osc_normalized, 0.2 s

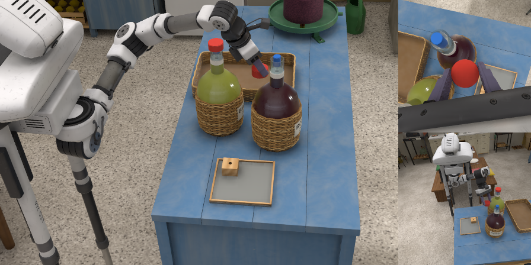R 734 273 1200, 42 22 -88, 49 -87 1, 48. Base. Camera 904 -1143 2167, -20 74 -65, 98 19 -7

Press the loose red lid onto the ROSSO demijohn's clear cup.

[0.002, 0.148, 0.145, 0.002, -0.003, 0.050, 0.25, 0.000, 0.000, 0.000]
